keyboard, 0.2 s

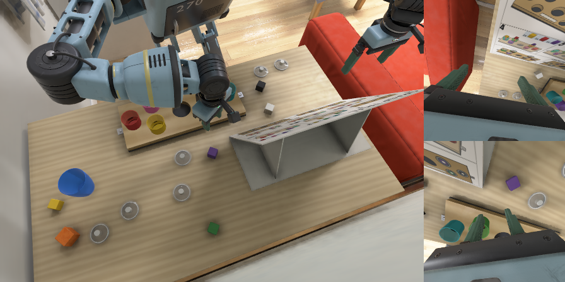R -4 642 360, 0 100 1, -61 0 -79, 46. L 426 539 483, -1 100 0, -94 -1 -34, 110. Base. Camera 732, -1 91 41, 100 1 0

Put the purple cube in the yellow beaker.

R> d1 f11 s31 q7
